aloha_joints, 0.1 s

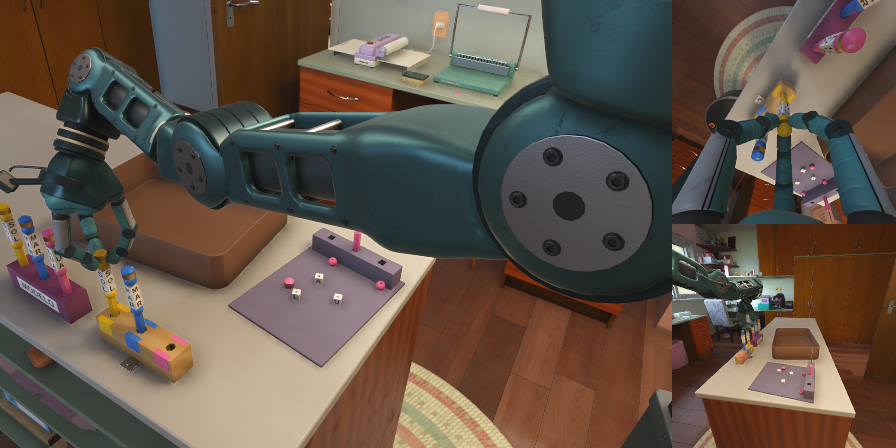R joints 28 64 34 39 -109 79, 608 -202 165, 0 0 -100, -13 -99 0, 15, tips 0 -16 153, 14 8 152, -14 8 153. Torso joints 672. Base. Camera 158 244 614, 20 -80 -56, -96 -28 6
[0.482, 1.121, 0.592, 0.689, -1.908, 1.386, 0.10, 0.000, -0.016, 0.153, 0.014, 0.008, 0.152, -0.014, 0.008, 0.153, 0.672, 0.000, 0.000, 0.000]

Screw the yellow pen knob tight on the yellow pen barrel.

[0.484, 1.088, 0.661, 0.704, -1.894, 1.465, 0.11, 0.000, -0.017, 0.153, 0.013, 0.007, 0.153, -0.014, 0.008, 0.153, 0.672, 0.000, 0.000, 0.000]
